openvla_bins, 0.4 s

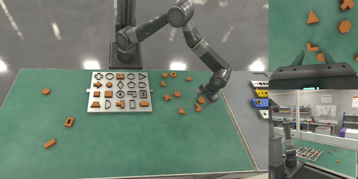R 404 79 960, -8 59 81, -36 -77 53, 62. Base. Camera 853, 7 -59 -80

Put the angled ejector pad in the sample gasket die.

132 128 129 128 127 127 144 128 128 128
